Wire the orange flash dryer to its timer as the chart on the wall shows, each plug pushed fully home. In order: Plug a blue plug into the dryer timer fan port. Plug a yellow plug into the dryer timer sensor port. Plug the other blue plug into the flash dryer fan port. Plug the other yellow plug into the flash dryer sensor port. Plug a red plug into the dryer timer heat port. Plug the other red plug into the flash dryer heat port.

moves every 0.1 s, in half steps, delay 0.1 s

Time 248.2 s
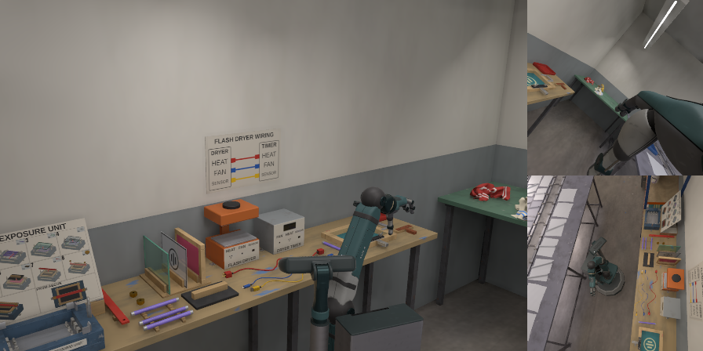C515 R621642644533588535566452558096t515488623i521606624m504606625e560691581

hold
R500498500
R500494500e500494500
R500486500e500486498
R500480500e498478499
R500472500e500472498
R500466500e500466500
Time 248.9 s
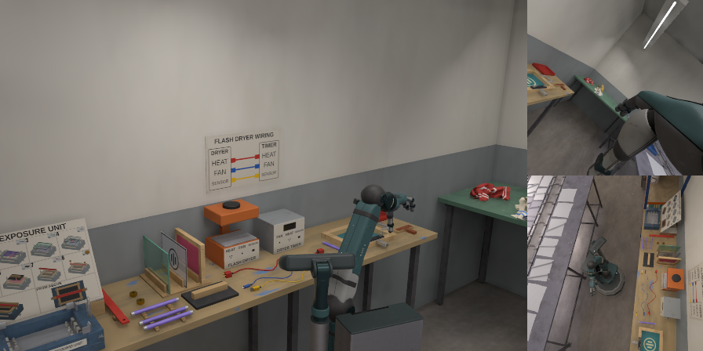C515 R621639644533588535566452558096t515488623i521606624m504606625e560688581

R500460500e500460500
R500454500e503456503
R500448502e508454508
R502446501e513452511
R500452500e505454505
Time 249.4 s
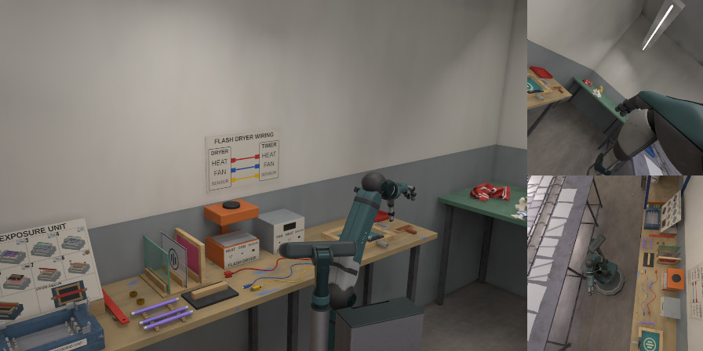C515 R621628644533588535566452558096t515488623i521606624m504606625e561678582

R500454498e500456500
R500456500e498456499
R500454502e502454501
R500458500e498456499
R500458500e498456499
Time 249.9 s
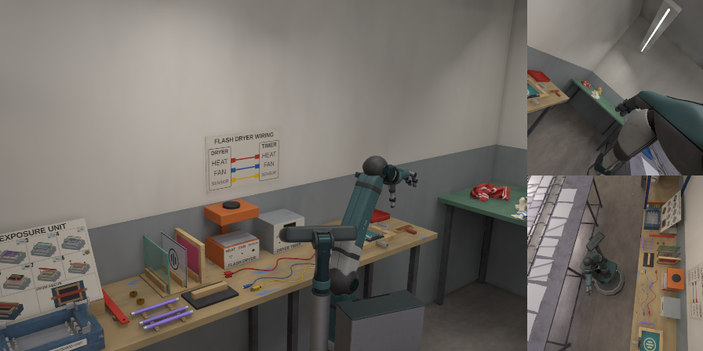C515 R621616644532588535566452558096t515488623i521606624m504606625e562666583

R500456500e500456500
R500456500e500456500
R500456500e500456502
R500456500e500456500
R500458502e498456499
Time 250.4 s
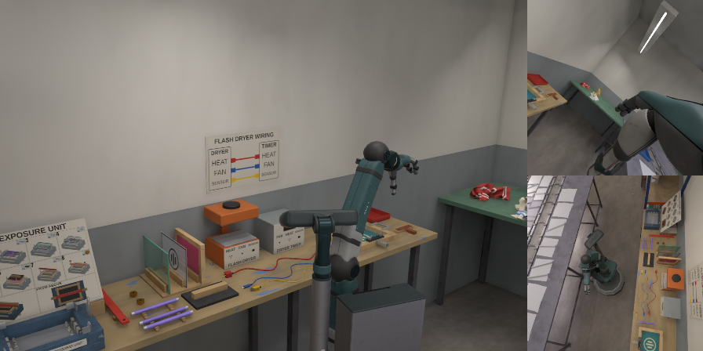C515 R621605644532588535566452558096t515488623i521606624m504606625e562655583

R500456500e500456500
R500456500e500456502
R500456500e500458500
R500458500e498456499
R500458500e497458497
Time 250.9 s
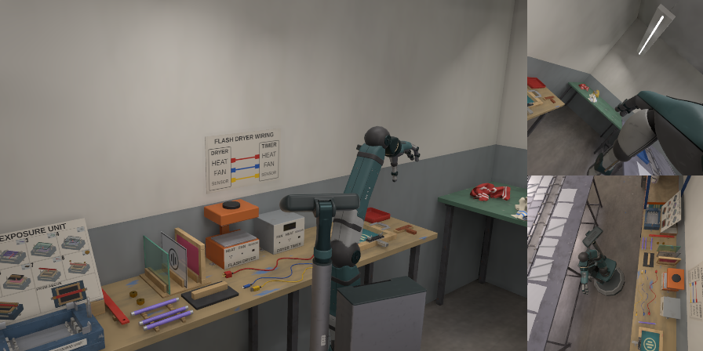C515 R621593644532588535566452558096t515488623i521606624m504606625e562644583

R500456500e500456502
R500456500e502456501
R500456500e500456500
R500458500e497456497
R500456500e500456498
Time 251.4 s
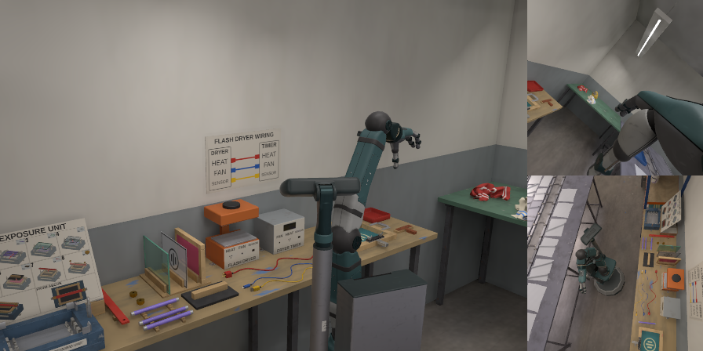C515 R621582644532588535566452558096t515488623i521606624m504606625e562632583

R500458500e498456499
R500456502e500456500
R500454500e500456500
R500454500e500454500
R500456500e498456499
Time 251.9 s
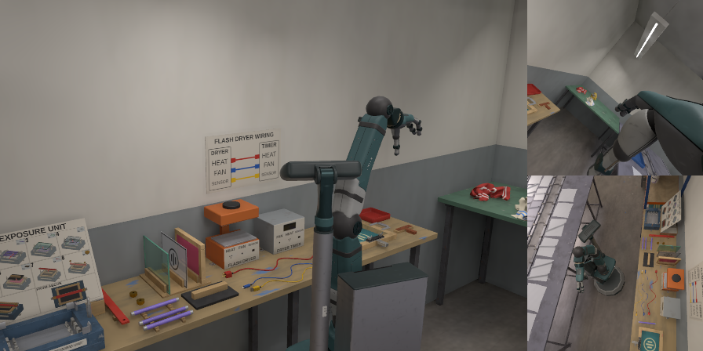C515 R621571644532588535566452558096t515488623i521606624m504606625e562621583

R500454500e500456502
R500456500e500456500
R502458500e500456500
R500458500e500458500
R500458500e500458500
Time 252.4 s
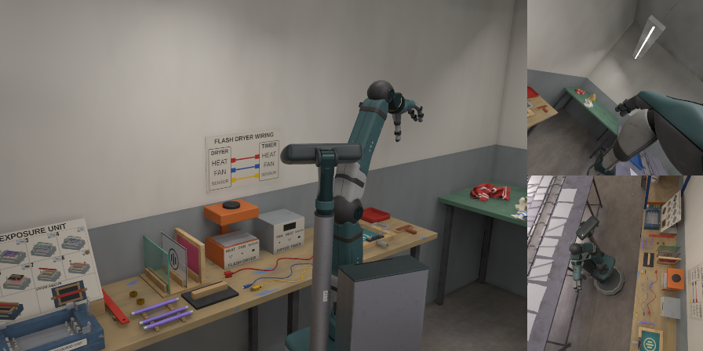C515 R621559644532588535566452558096t515488623i521606624m504606625e562610583

R500458502e500458498
R500458500e498456499
R500458500e498456499
R500460500e495458495
R500466500e489460490
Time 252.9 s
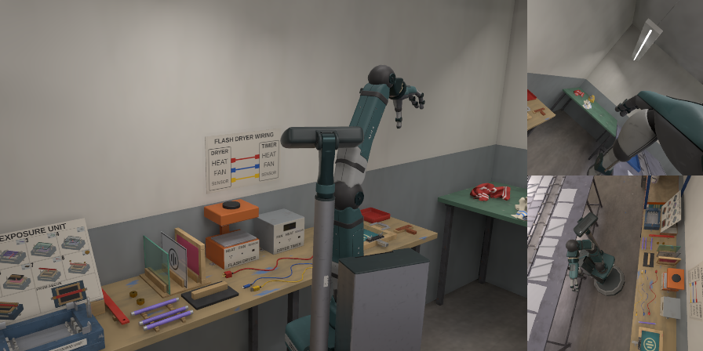C515 R621548644532588535566452558096t515488623i521606624m504606625e562599583

R500472500e489466488
R500480500e494476493
R500486500e500486498
hold
hold
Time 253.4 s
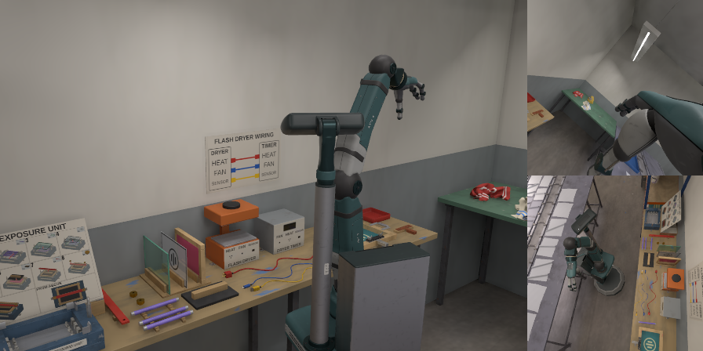C515 R621542644532588535566452558096t515488623i521606624m504606625e560591581

R500498500
hold
hold
hold
R500492500e500492500
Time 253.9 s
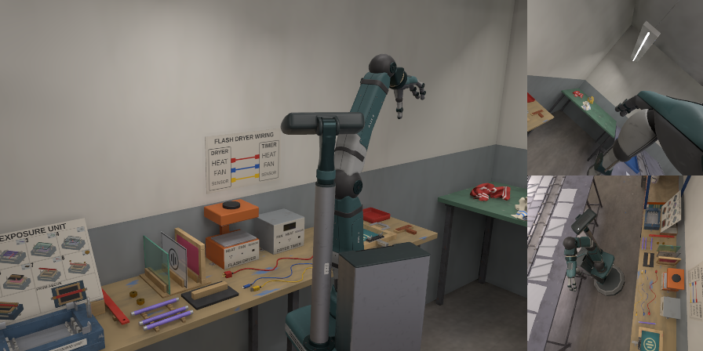C515 R621542644533588535566452558096t515488623i521606624m504606625e560591581

R500480500e500478500
R500464500e500464502
R500450500e508456508
R500446500e511452512
R502450501e508454508
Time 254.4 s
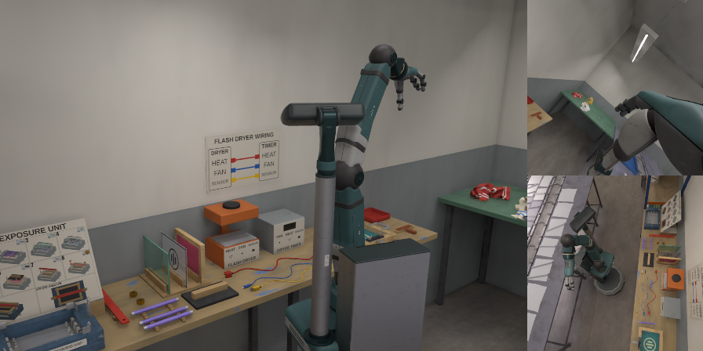C515 R620533644533588535566452558096t515488623i521606624m504606625e561585582

R500454500e502456501
R500456500e500456500
R500458500e497456497
R500458502e498456499
R500456500e500456500
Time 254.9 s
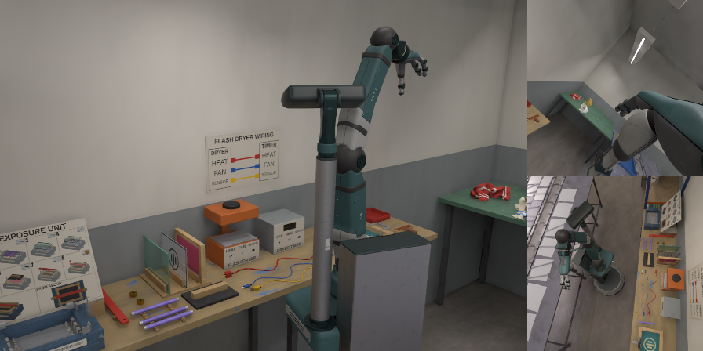C515 R621522644532588535566452558096t515488623i521606624m504606625e562573583

R500458500e497458497
R500470500e484460485
R500486500
hold
hold
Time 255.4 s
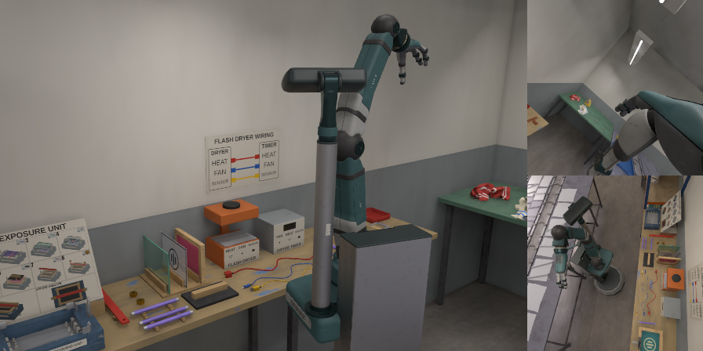C515 R621515644532588535566452558096t515488623i521606624m504606625e560563581

hold
hold
hold
Ri499500500m500495500
Ri497500500m500471496
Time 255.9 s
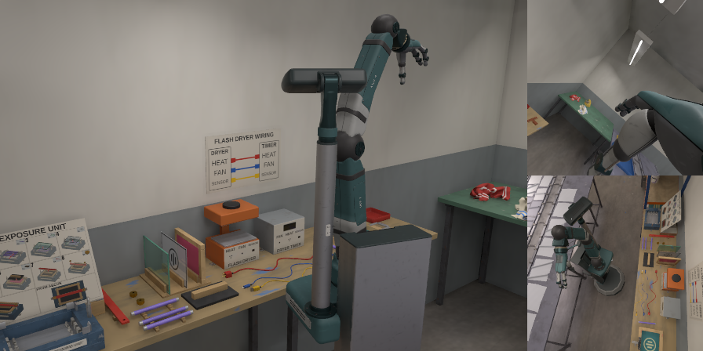C515 R621515644533588535566452558096t515488623i521606624m504606625e560564581

Ri495500500m501446477
Ri495500500m502447460
Rm502468455
Rm501489470
hold
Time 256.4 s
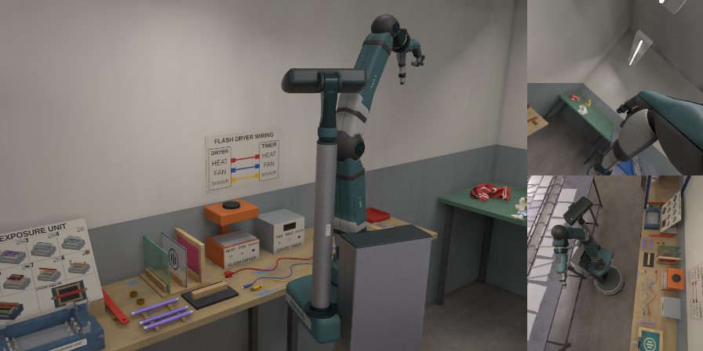C515 R621515644533588535566452558072t515488623i515605624m506545582e560564581

hold
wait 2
R500502502t500501500i500499500
R499502504498498500500
R499500502
R500498500500500500500
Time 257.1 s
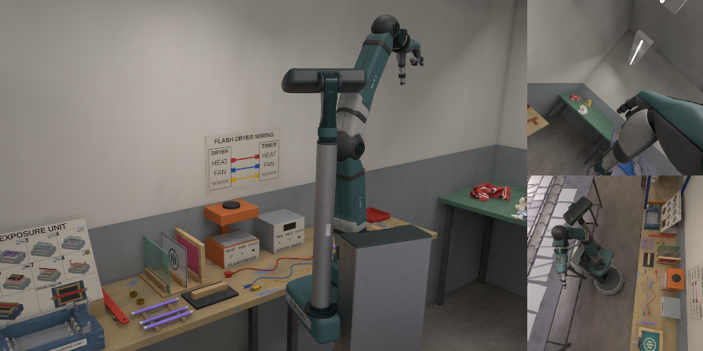C515 R621515645532588535566453558070t515489623i515604624m506544575e560564581

R502500500
hold
hold
hold
hold
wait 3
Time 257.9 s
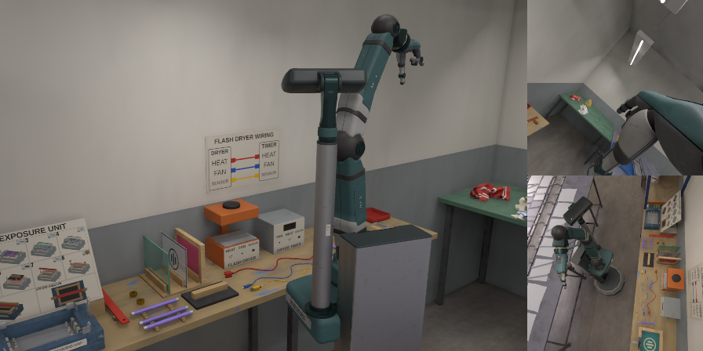C515 R621515645532588535566453558070t515489623i515604624m506544575e560563581

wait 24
R510512524498494499500t500515501i500484499
R520528551495488497500t500517498i500482496
R531544577491484496500t500515496i500484492
R536550590490482494500t500511489i501487484
R541556601490482494500t501511485i501489488
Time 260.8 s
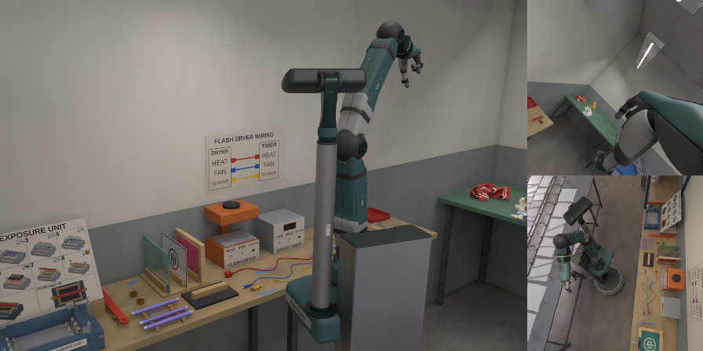C515 R625521656531589534560454566043t515506621i515584618m506544575e562563581

R540560610490482494500t501512487i501490492
R539564614490482492500t501513492i501491498
R537566612490482492500i501494499
R532570610490482492500t500504499i500496500
R526574611492482492500i500498500
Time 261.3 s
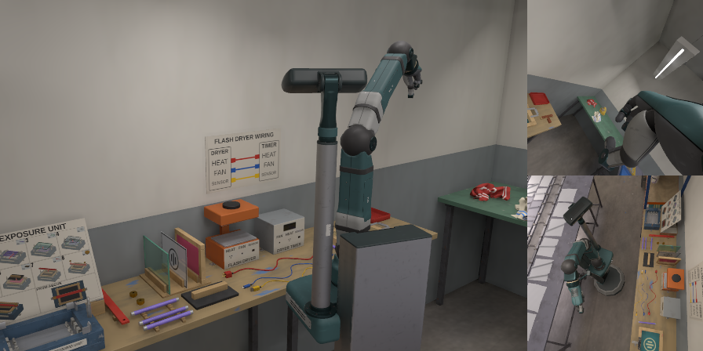C515 R636537683531590530546458579018t517523606i517570608m506544574e570562589

R518580609492482492500
R511584606492482492500t500502500
R504588602491480490500i500496499m500500499
R497590599491480490500i500499500m501500500
R490594597492482492500t501503499i501497499m500500499
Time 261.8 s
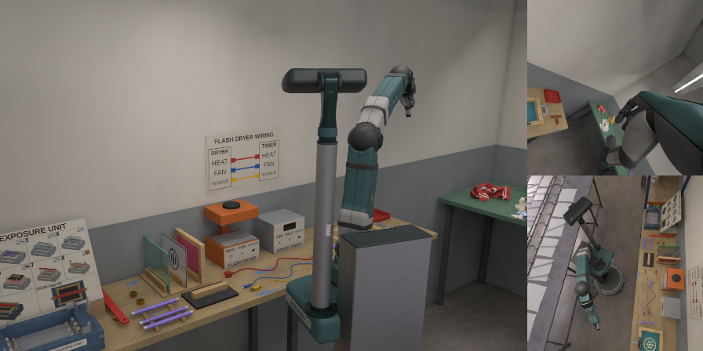C515 R640558710534590527529463588015t517525606i517567607m506544574e577562600

R486596596492482492500t501500500i500502500m500500501
R482598591494482491500
R478602588494482491500
R472604583494482491500
R469606579492482492500
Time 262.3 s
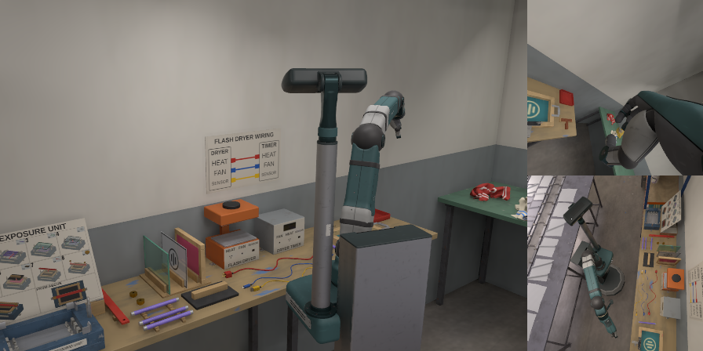C515 R638581731536590526513468594015t517526606i517568607m506543575e582564612

R464608572491480490500
R458608567493480489500
R453610561494482491500
R449612555494482491500
R447614552494480491500
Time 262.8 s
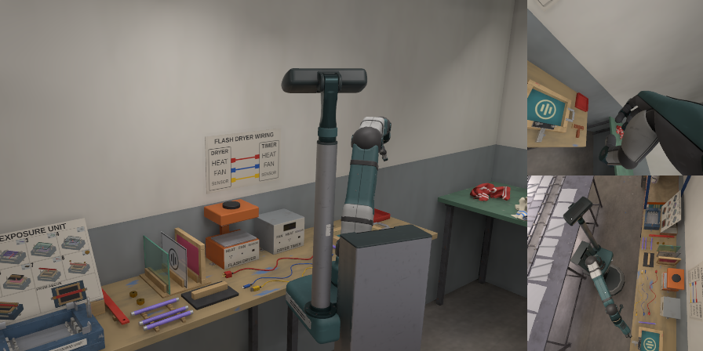C515 R628612750539588526493475597016t517525606i517568607m506544575e584569624

R444614548494480491500
R440612541496480491500
R438614535496480491500
R439614529494480491500
R436618525493480489500
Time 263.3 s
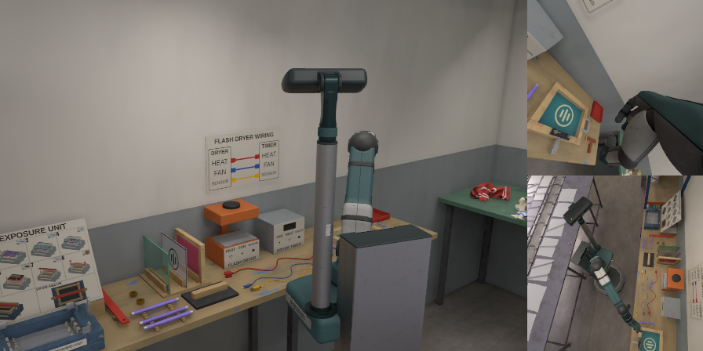C515 R614641761543586528474482595016t517525606i517568607m506544575e583574636

R434618518493480489500
R431616510496480491500
R428614501496480491500
R429616494495480489500
R430614492495480489500
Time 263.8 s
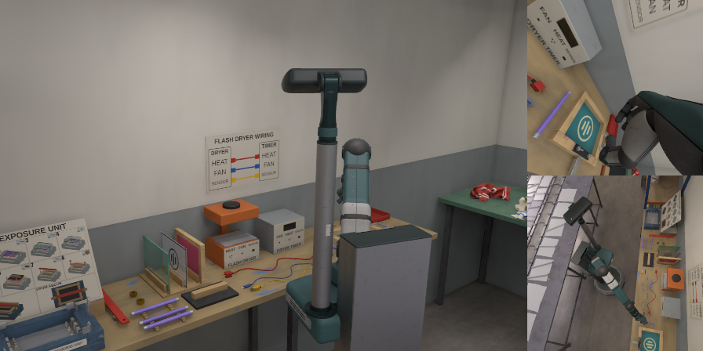C515 R597671764545584531457490590016t517525606i517568607m506544575e580582647

R427614488496480491500
R429610488496480491500
R436602489496482491500
R444594489496484493500
R455586492499486494500
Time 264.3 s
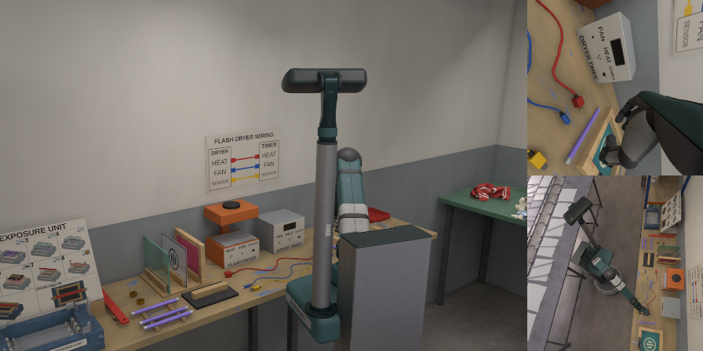C515 R581699762547581536441498581016t517525606i517568607m506544575e575592658

R470578495499492496500
R485568497500496498500
R494556499
R498544499
R498524500
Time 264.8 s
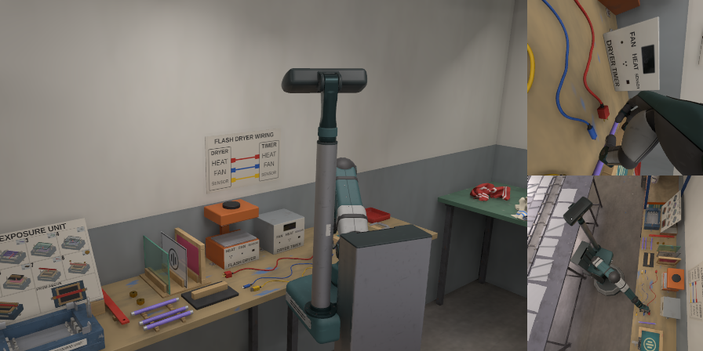C515 R576717761547580538437500578016t517525606i517568607m506544575e572603666

hold
hold
R500500498
R500504500
R508520508500502500500
R517538519500504500500
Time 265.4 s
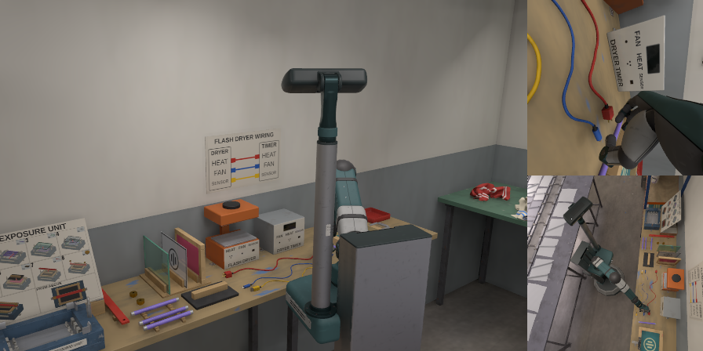C515 R576720761547580538437500578016t518525606i517568607m506544575e572605667

R519546520
R516544515500504500500t500502500i500499500
R512534507t500504499i500496499m500500499
R508526506t500504500i500496500
R501514506t500504500i500496500
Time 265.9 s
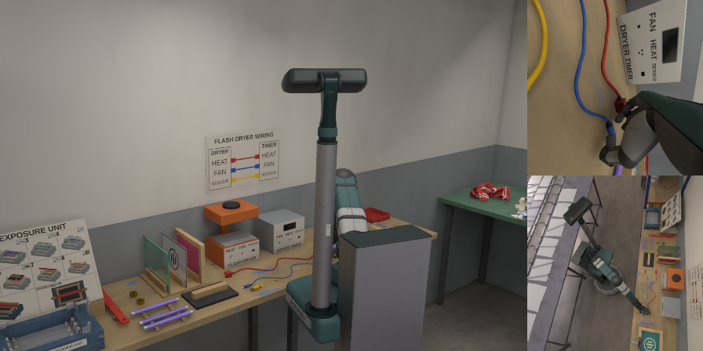C515 R580730765547580536439500579014t518527606i517567607m506543575e574615672

R499506504i500496501
Ri500496501m500500501
Rt500502501i500496501
Rt500502500i500495500
Rt500503500
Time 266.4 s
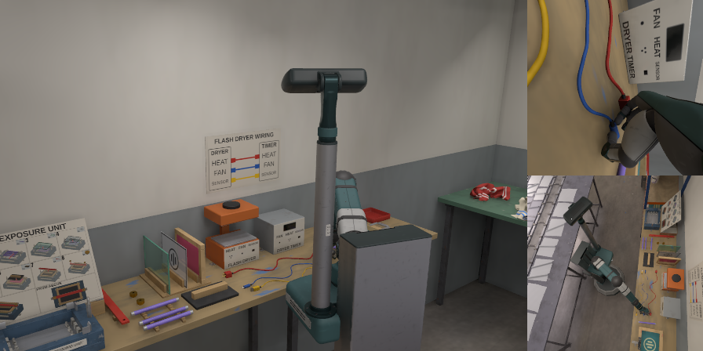C515 R580731766548580537439500579006t517531606i518562608m506543574e574617672

Rt500503500i500495500
Rt500503500i500495500
Rt501501499i501498499
Rt502508495i502492495m500500497
Rt502514491i503486491
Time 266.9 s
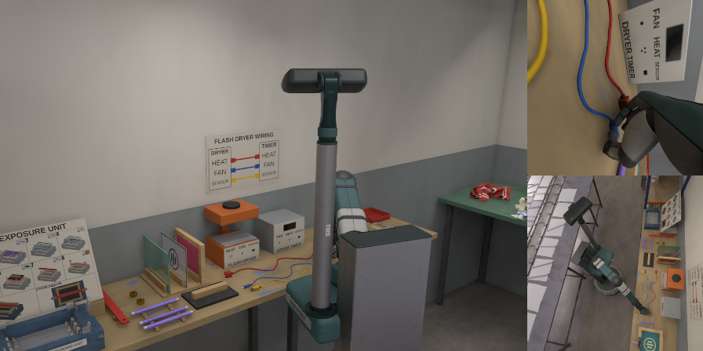C515 R580731766547580537439500579002t517534607i518558608m506543574e574617672

R500500498t502516490i503485490m500500497
R500486498497496495500t502517491i503483490m500500497
R498468499495490489500m500500497
R493446497495482481500t501514493i503486493m500500497
R483436496494474475500t500510495i502490495m500500497
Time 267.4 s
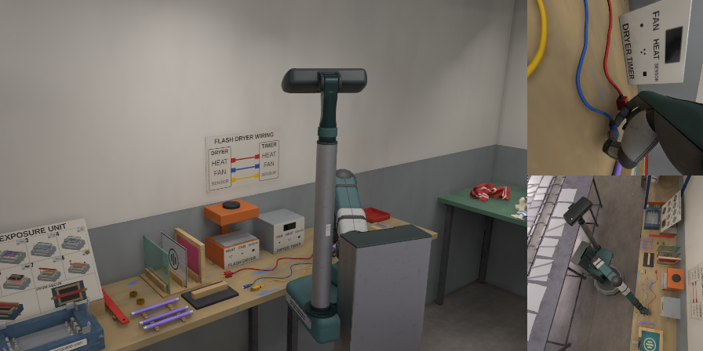C515 R580728766549579537437503577001t518534606i519558608m506543570e573614671

R465446492491464469500t500508496i502492496m500500497
R446466488488458466500i502492495m500500497
R433480485489452463500m500500497
R429488486491450463500
R428492484492450465500t501509495m500501498
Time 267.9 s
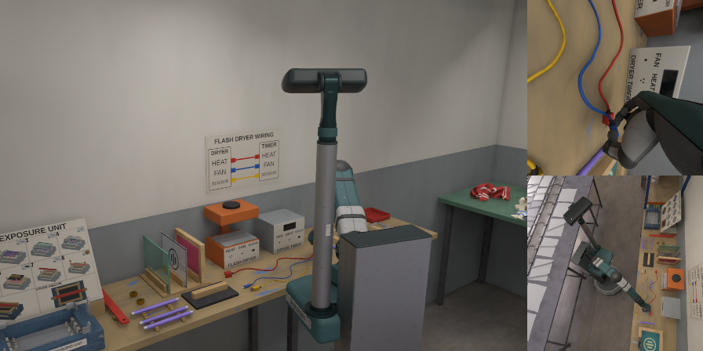C515 R569716764555568549420528552001t518534606i519557608m506543565e568605667

R430492484492450465500
R428492482492448467500t501511494i502490493m500501499
R428492482492448467500t501513493i502488492
R430492484495448468500t501514492i501486491
R431492486495448468500t502515491i500485490
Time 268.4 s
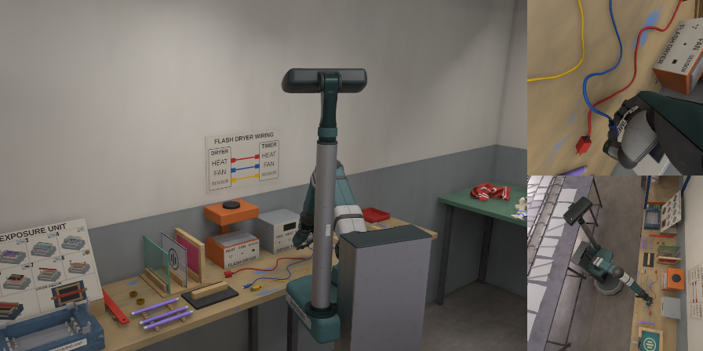C515 R551714760547555569418557511001t518535606i521557608m506545563e559602664

R432494491495450470500t503517490i501484488
R436500499495452472500
R443510511496458476500
R448518523497464480500
R458524532499472486500
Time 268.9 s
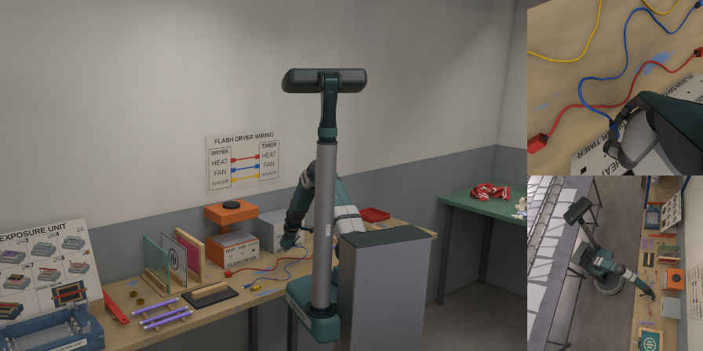C515 R535713759529548582437574479002t518534606i518557608m506545563e552604663

R469524534500480490500
R478520528501486494500
R482514521501490496500
R491508513501494498500t500516491i503485491
Rt500512493i502489493m500501499
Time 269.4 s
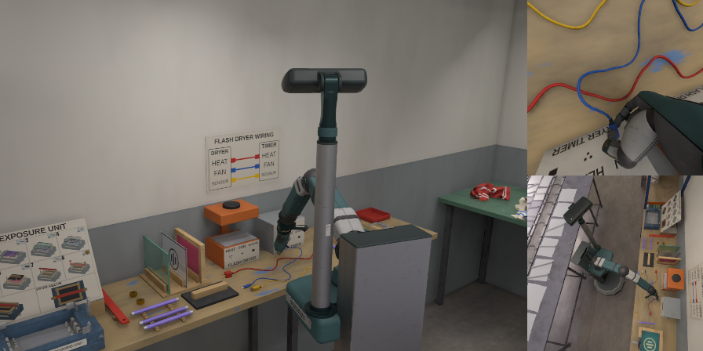C515 R526718768517546587451581466002t519534607i518557607m506545563e548614668

R500500500t499508496i501493496
hold
R498500500498500499500
R495498505487502497500
R491496506476504495500
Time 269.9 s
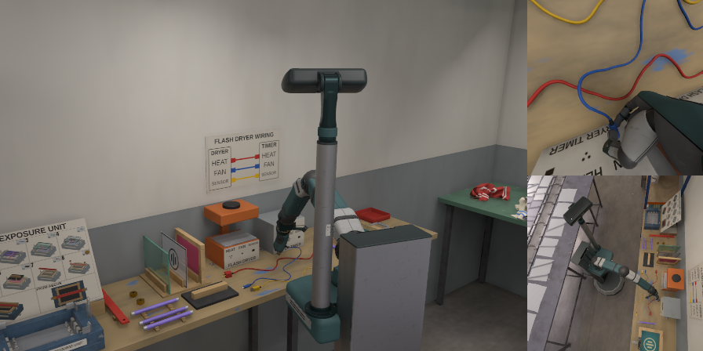C515 R525719768516547587452581466002t518534606i518557608m506546562e548615668

R491498506480502494500
R493498506491500498500
R497500505
R497498505
R496500507
